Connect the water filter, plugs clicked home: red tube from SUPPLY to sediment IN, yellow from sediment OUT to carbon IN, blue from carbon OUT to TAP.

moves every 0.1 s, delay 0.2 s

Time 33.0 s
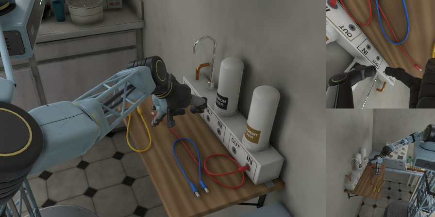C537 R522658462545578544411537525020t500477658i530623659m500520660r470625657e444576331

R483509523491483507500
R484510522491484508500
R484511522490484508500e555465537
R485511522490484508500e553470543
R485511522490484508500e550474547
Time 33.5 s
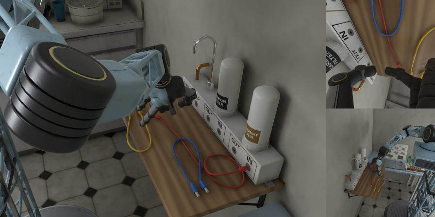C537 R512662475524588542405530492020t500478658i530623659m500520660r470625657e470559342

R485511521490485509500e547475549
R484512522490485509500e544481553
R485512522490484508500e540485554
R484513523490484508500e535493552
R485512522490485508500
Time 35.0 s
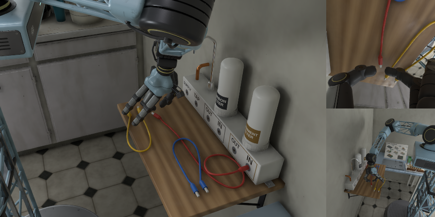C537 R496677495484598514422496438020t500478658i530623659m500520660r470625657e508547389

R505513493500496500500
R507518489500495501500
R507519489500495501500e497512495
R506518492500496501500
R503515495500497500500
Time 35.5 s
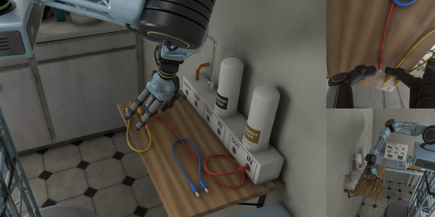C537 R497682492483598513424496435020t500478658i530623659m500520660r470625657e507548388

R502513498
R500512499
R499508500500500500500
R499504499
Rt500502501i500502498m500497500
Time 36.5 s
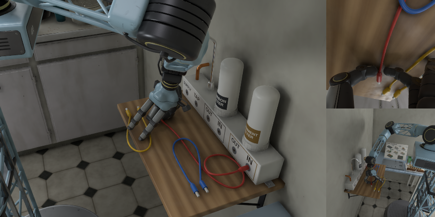C537 R499689490482598513427496431013t500480657i530623659m500517660r470625657e507553388

Rt500503501m500496500
Rm500496500
Rt500503502m500496501
Rm500496501
Rt500498501m500496500
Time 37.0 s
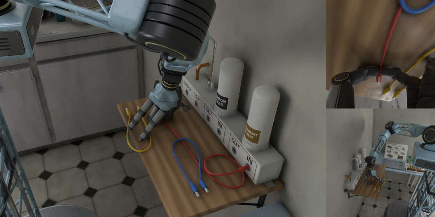C537 R499689490482598513427496431004t500484656i530623659m500511659r470625657e507553389

Rm500495500
Rm500495500
hold
Rm500495500
hold
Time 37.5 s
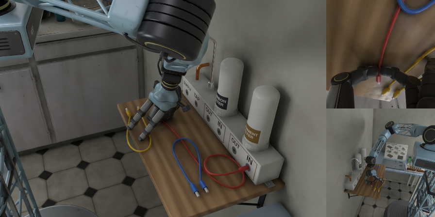C537 R499689490482598512427495431002t500483657i530622659m500508660r470625657e507553388

Rt500503500i500502498m500495498r500499501
Ri500500499r500497503
Ri500499500r500496504
Rr500495504
Rr500498501
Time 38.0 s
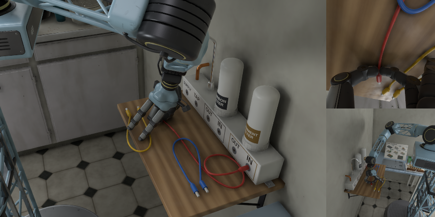C537 R499689490482598512427495431000t500483656i530622660m500507659r470623658e507553388

hold
Ri500501499r500499501
hold
Re504492507
R501503500e509479516
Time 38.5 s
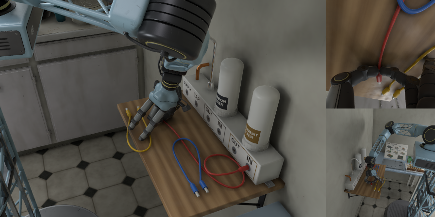C537 R499689490482598512427495431000t500483657i530620661m500507660r470620661e507553389

Re511473521
Re511473525
R501503499e510474525
R502503499e509474526
R502502499e508475528
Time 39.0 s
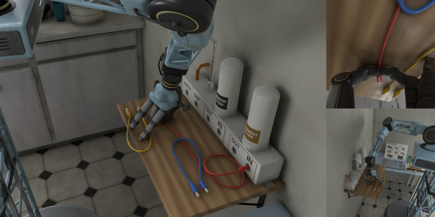C537 R498689490482598512427495431000t500484657i530620661m500507660r470618662e511544397

Re507476528
Rt500503499i500501499m500494497e506477529
Rr500499500e505479528
R502502500t500504499i500499500m500493496r500499501e504480529
R502501500m500492496r500498501e503481529
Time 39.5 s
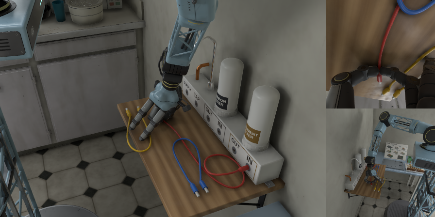C537 R498690490481598512427494432000t500484657i530620661m500507660r470618662e515531411

R502501500t500505499e503480532
Rt500505498m500491495r500498501e502482531
R502501500t500506497m500490494r500499501e501484530
R502501500502499499500t500506497m500489493r500499501e500485529
Rt500507497i500500501m500488493r500498501e499486528
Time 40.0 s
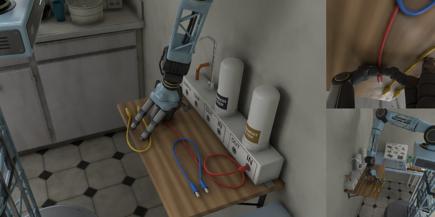C537 R498690490481598511427494432000t500484657i530619662m500507660r470616664e516521426

Rr500498501e498488528
R502500500t500508496m500487492r500498501e498489525
R502500500501500499500i500496503m500486491r500499501e498490524
Rt500508496i500494505m500485491r500499501e498492522
Rt500509496i500493505r500499501e498493519
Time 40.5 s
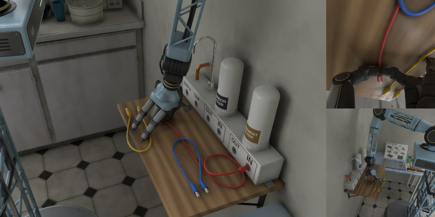C537 R499690490481597512427494431000t500485657i530620661m500506660r470613666e516515439

Rt500509495i500494505m500484490r500498501e498494517
R501500500t500510495i500495504m500483489r500498501
Ri500494504m500482488r500498501e498496515
Rt500511494i500496503r500499501
R501498501t500510495i500495503m500483489
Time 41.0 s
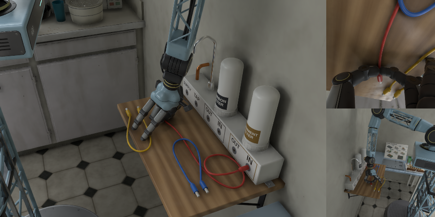C537 R499690490481597512427494432000t500485657i530619662m500506660r470611667e515512447

R501488501501501499500t500508496i500493505m500486492
R501476500501503499500t500505497i500494504m500490494r500501499e493474502
R500464500501505499500t500503499i500498502m500493497r500503498e490464495
R499459502501507500500i500501499m500494497r500504497e489462487
R500462505504511499500i500502499r500504498
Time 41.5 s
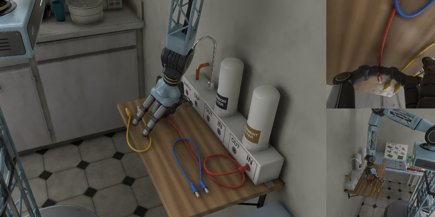C537 R499684490482597513426495433000t500485658i530613666m500506661r470610668e513506450

R500470508508514498500i500502498m500493496r500503498
R499480512511516497500
R499485513512516497500i500502499r500501499
R499488513512517497500i500502499r500502498
R499488513512517497500i500501499
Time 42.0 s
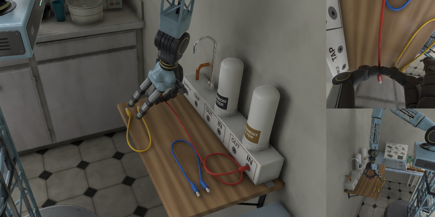C537 R499668494490596526413504451000t500485658i530615665m500506661r470615665e508491445

R499489514512517496500i500503497r500502499
R499489513512516496500
R499489514512516496500
R499489514512517496500r500501499
R499490514511517497500m500492495r500502498
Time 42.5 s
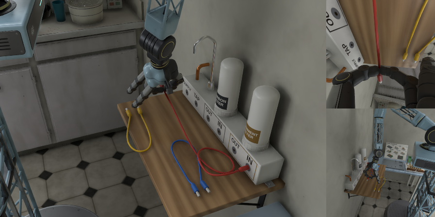C537 R499663501506589545403516481000t500485658i530615665m500506661r470618663e507488445

R499491514511518498500t500505497i500505496r500502499
R499493513510518499500m500491494r500498501
R499495512509519499500t500506497i500504497m500490494
R500497513507519500500r500499500
R500498513506518501500t500507496i500501499m500489493
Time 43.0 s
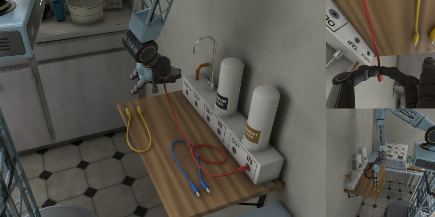C537 R499658508525580555403520515000t500485658i530617663m500506661r470617663e509492444

R501499510504514502500m500488492r500506495e501507517
R500501506503510503500t500508496m500487492e496498533
R500501505502508503500i500499501r500505496e490492551
R500501506501508502500t500508495i500497502m500486491e486490561
R501500506501508502500t500509495i500498502m500485490e481489566
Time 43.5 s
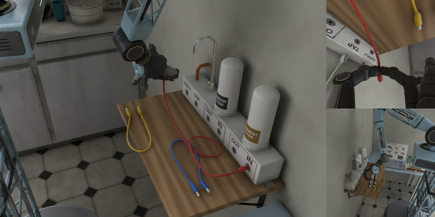C537 R500658513536577553410515540000t500485658i530619662m500506661r470614666e510496452

R501501505501507503500m500484490e477491567
R501502505500507503500t500510494i500498501m500484489r500503497e473492567
R501502505500507503500i500499500m500483489e470494566
R501502505500508504500t500511494i500499500m500482488r500503498e467496564
R501502505500508504500i500496502e465498561
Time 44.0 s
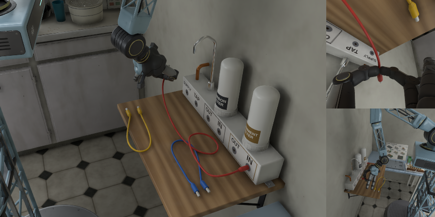C537 R500659515539578549415510552000t500485658i530615665m500506661r470613666e501492482

R502504505499509505500t500511493i500495503m500481487r500504497e463499558
R502507505498511507500t500512493i500496503e465500550
R503508505498512509500i500498502m500480486r500501499e469499539
R503511503497513511500i500498502e479498524
R504514502496514513500t500513493m500479485e486498514
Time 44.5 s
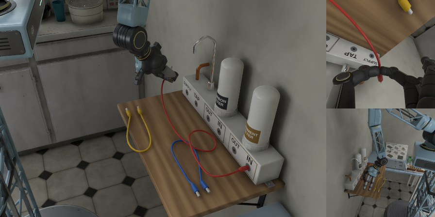C537 R501662517538582543424502565000t500486658i530611667m500506661r470615665e485491510

R505515503496515514500t500513492i500498501m500478484r500502499e489498511
R504515503496515514500i500498501e491500510
R504515503496515514500t500514491m500477483e495501506
R504515503497515514500m500476482e502502499
R506516502497514513500t500515491i500499501r500499501e511504490
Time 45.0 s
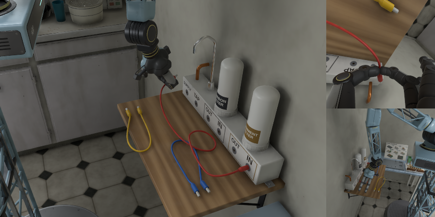C537 R502669518528591529443491581000t500486658i530608670m500506661r470614666e477491518

R507516502498512511500m500475481r500498501e518506483
R510518503498509508500t500516490i500498501
R512519504499507504500i500498501m500474480
R513518505500504502500t500514491i500496502m500476482r500493504
R510515504501503500500t500513493i500493504m500478485r500492505
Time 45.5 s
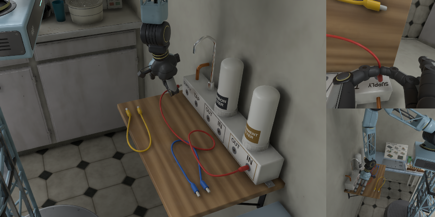C537 R506677519516597521463487592000t500486658i530606671m500506661r470612667e482494514

R507508501t500512493i500493504m500479486r500492505
R502503500500501500500t500513492i500493503m500478484r500492505
Rm500479485r500492504
Ri500496501
Ri500498501r500496502
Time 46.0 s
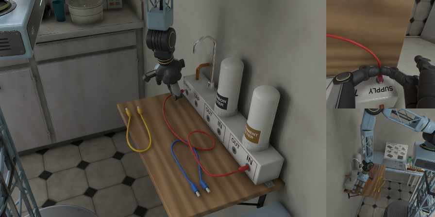C537 R509682521516597520467486593000t500486658i530597675m500506662r470602673e486500513

Rt500513493r500496502
R500500500
R499503499
R499507498
R498507497
R499504498
hold
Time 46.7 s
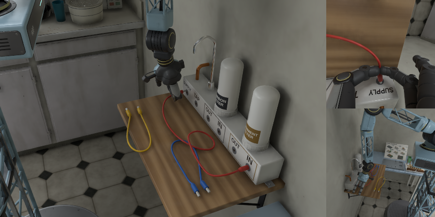C537 R509684520516597520467486593000t500486658i530595676m500506662r470595676e487501513

hold
R501500500
R502501499
R503502500
R504502501
